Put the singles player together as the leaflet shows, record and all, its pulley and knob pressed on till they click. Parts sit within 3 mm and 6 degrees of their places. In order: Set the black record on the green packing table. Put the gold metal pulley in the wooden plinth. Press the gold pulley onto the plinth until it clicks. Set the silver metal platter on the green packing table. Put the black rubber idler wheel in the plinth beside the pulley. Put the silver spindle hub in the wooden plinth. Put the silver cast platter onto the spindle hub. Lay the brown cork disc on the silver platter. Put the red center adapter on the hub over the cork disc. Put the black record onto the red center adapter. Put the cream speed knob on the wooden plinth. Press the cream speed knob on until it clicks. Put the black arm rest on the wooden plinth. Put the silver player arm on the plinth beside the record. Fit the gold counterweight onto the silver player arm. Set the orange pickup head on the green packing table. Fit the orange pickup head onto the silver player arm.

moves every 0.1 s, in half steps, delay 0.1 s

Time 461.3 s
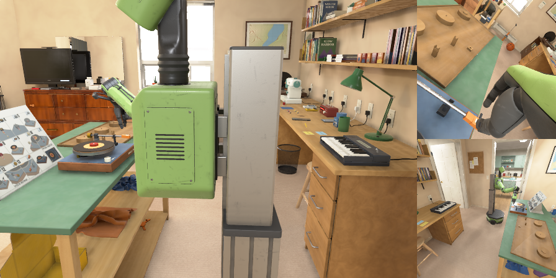C515 R396576596506600500510499600012t515528624i515566625m506543574r490540566e442550521

R520438461502500492500
R522438459502500492500
R520450461502500492500
R516460467502498492500
R513474473
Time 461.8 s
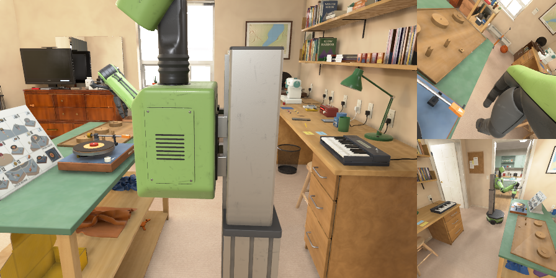C515 R401561586513599503509496599012t515528624i515566625m506543574r490540566e445551523

R509482482
hold
hold
R502500500
R502500500500500500500
R500502500t500499501i500501500
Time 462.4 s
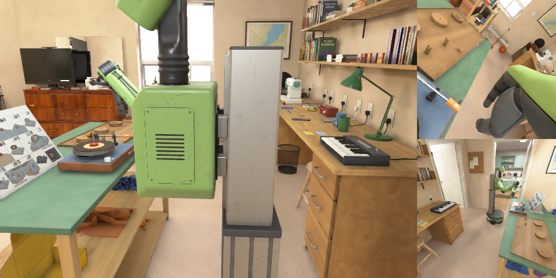C515 R402558583515599503509496600012t515528624i515566625m506543574r490540566e446550523

R497512510500500502500
R489526523500502504500t500499500
R482544537498502506500
R478558543498502508500
R476566545499502510500
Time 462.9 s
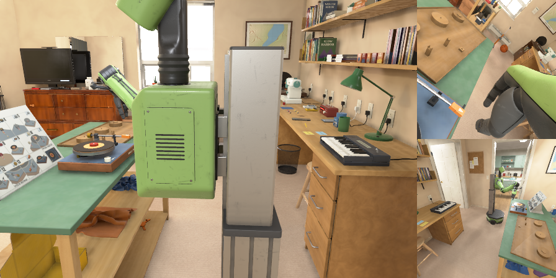C515 R400565589512599502510497599013t515527624i515567626m506543574r490540566e445551523

R478568541501502510500
R484564533500502508500
R487558521500502506500
R491550512
R496542504500500500500
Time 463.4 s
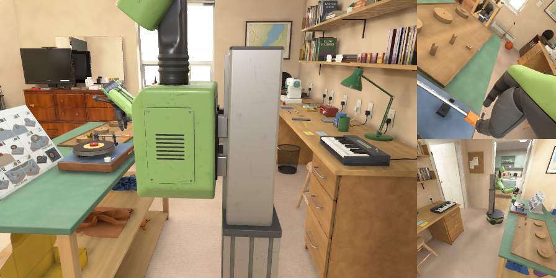C515 R396582597505600501512499599013t515527624i515567626m506543574r490540566e442551521

R500534502
R500526500498500500500
R500522500
R498516498500500500500
R500510498
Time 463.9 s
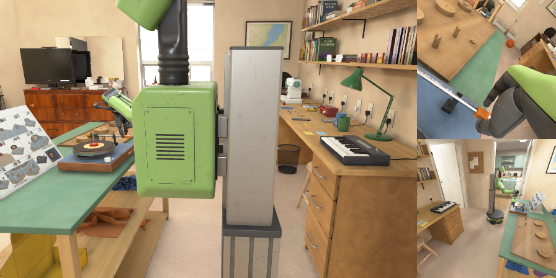C515 R395589598505600499512500599013t515527624i515567626m506543574r490540566e441553520

hold
hold
Rt500505500i500495500
hold
Ri500495500
Rt500504500i500494500
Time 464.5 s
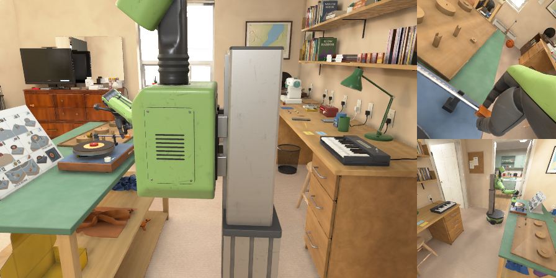C515 R395590597506600500512500599007t515531624i515563626m506543574r490540566e441554520

Rt500503500i500494500
Rt500504500i501494500
Rt500501500i500497499
Rt501506498i501493497m500500499r500500499
Rt501510497i501490496m500500497r500500497
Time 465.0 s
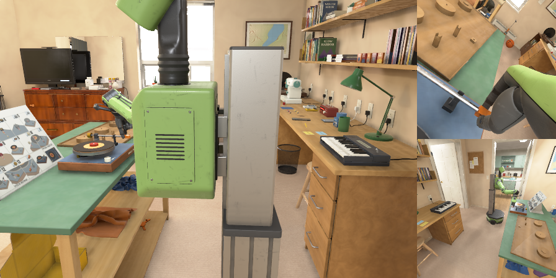C515 R395590597506600500512500599004t515532625i516559626m506543574r490540566e441554520

Rt502512496i502490496
R500500500t501512496i502489496m500500497r500500497
R500500502m500500497r500500497
Rm500500497
Rm500500497r500500497
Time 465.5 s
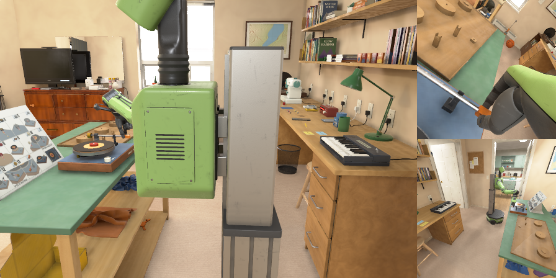C515 R395590598506600500512500599002t515534624i516558625m506544570r490540562e441554520

hold
Rm500500497r500501497
hold
Rt501506499i501495499m500500499r500500499
Rt501500500i500499500m500500502r500499502
Rt500498500i500501500m500500502r500499502
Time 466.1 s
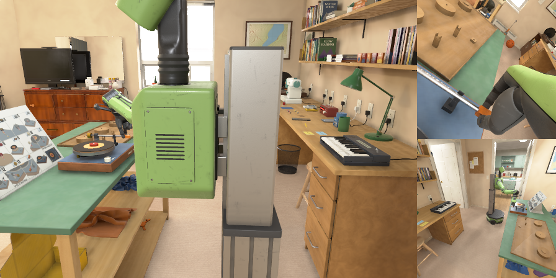C515 R395590598505600500512500599002t515534624i516558625m506544566r490541558e441554520

Rt500497500i500502500
R500500500t500497500i500504500
Rt500497500
Ri499505500m500500502r500500502
Rm500499503r500500504
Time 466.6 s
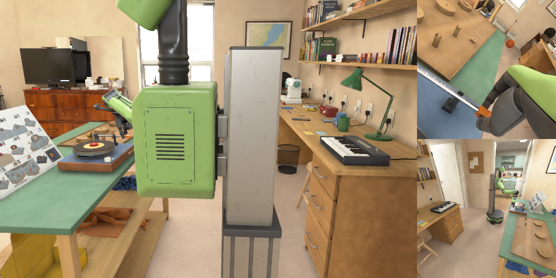C515 R395590598505600500512500599008t515530624i516562626m506544568r490540560e441554520

Rt500499500m500500505r500500505
Rm500499503r500500504
R500492500m500500502
R500480500m500500502
R500468500502500502500r500500501
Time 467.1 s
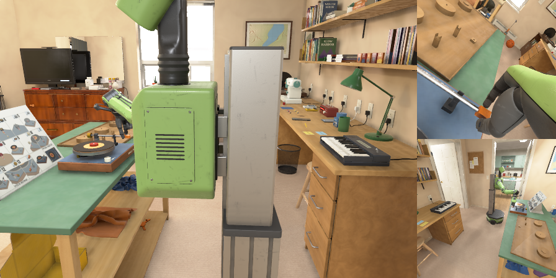C515 R395590598505600500512500599011t515528624i515566626m506543572r490540565e441553520

R500462500
R502454496502498500500
R505446488502500498500
R511436477502500496500
R518428467502500492500
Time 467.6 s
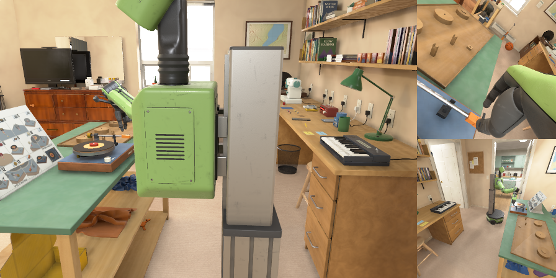C515 R396579597505600502511498599011t515528624i515566626m506543574r490540566e442551521

R520430461502500492500
R520438459502500492500
R520450463502500492500
R518462467502500494500
R513472473500500496500
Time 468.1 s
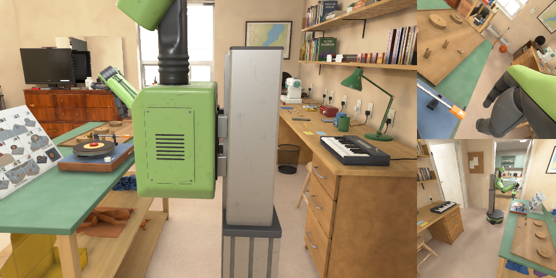C515 R401563588511599504511495599011t515528624i515566626m506543574r490540566e446551523

R509480482500500496500
R507488490
R504496496
hold
hold
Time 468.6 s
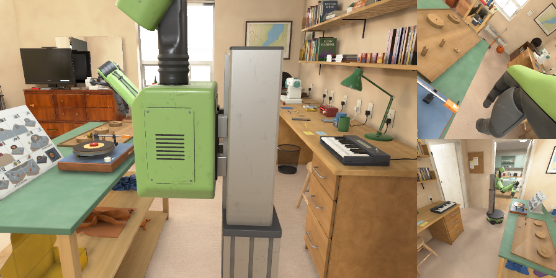C515 R403558584514599505511494599011t515528624i515566626m506543574r490540566e447551524

hold
hold
hold
hold
hold
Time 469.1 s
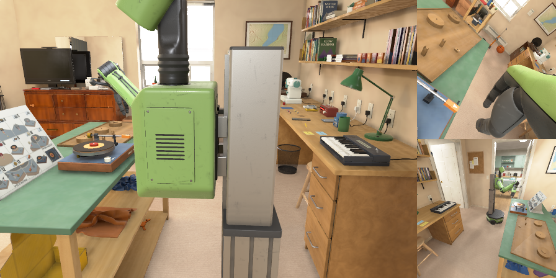C515 R403558584514599504511494599011t515528624i515566626m506543574r490540566e447551523

hold
hold
hold
hold
hold
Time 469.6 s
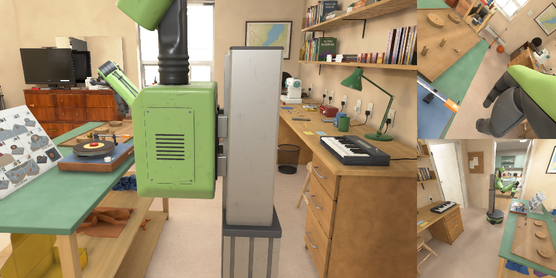C515 R403558584514599504511494599011t515528624i515566626m506543574r490540566e447551523

done
